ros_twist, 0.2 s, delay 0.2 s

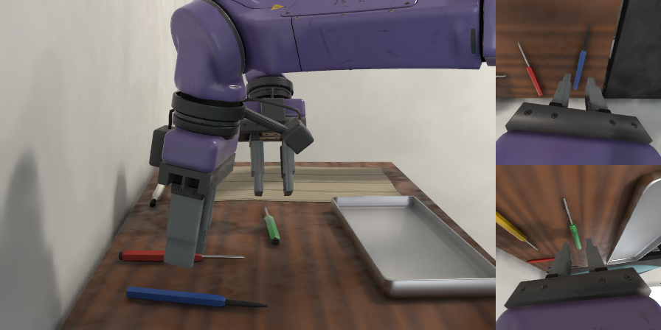R 493 208 59, -13 48 -87, -96 -27 0, 30. L 535 475 62, 18 0 -98, 0 100 0, 30. Base. Camera 352 1038 280, 20 -95 -22, -98 -21 0

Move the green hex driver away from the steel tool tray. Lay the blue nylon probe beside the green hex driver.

right_twist: {linear: {x: -0.005, y: 0.058, z: -0.063}, angular: {x: 0.00, y: -0.01, z: 0.05}}
right_gripper: {position: 0.030}
left_twist: {linear: {x: 0.027, y: 0.001, z: -0.070}, angular: {x: 0.00, y: 0.00, z: -0.05}}
left_gripper: {position: 0.030}
cmd_vel: {linear: {x: 0.000, y: 0.000}, angular: {z: 0.00}}
